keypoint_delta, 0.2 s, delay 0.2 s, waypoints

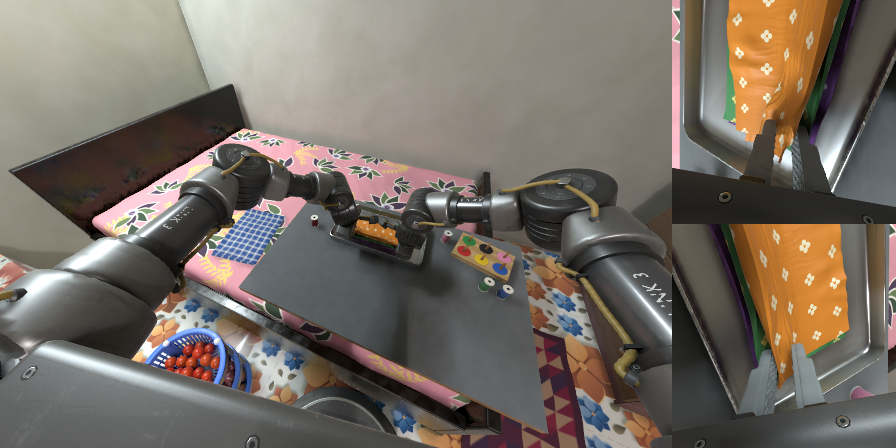R 238 621 477, 18 88 43, 35 -47 81, 16. L 61 621 556, 19 88 43, -35 47 -81, 16. Base. Head 12 47. Camera 1398, 0 73 68, 100 0 0

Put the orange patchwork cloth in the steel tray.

R500495498 L500500500503496507497503494 B500500500
